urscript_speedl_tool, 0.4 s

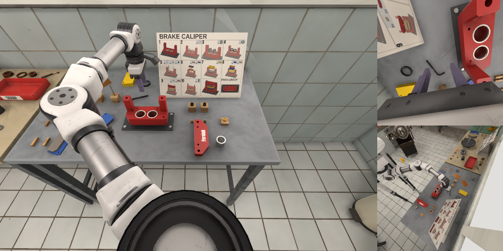R -208 482 613, 0 100 0, -1 0 -100, 49. Base. Head -3 52. Camera 604, 0 79 62, 100 0 0

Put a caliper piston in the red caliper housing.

speedl(in_tool([0.000, 0.000, 0.000, 0.00, 0.00, 0.00]), a=5)
rq_move(141)
set_base([0.069, 0.130, 0.005])
set_head([0.00, 0.00])
